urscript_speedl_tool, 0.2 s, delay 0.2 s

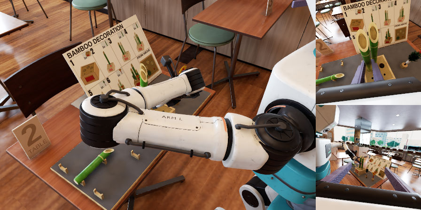R 531 380 919, -98 7 -19, -19 2 98, 128. L -43 608 693, -52 70 49, 69 0 73, 23. Base. Camera 1464, 0 67 74, 100 0 0

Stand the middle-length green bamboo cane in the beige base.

speedl(in_tool([0.000, 0.000, 0.000, 0.00, 0.00, 0.00]), a=5) # right
rq_move(0) # right
speedl(in_tool([-0.046, -0.001, 0.045, 0.00, 0.00, 0.00]), a=5) # left
rq_move(255) # left
set_base([0.000, 0.000, 0.00])
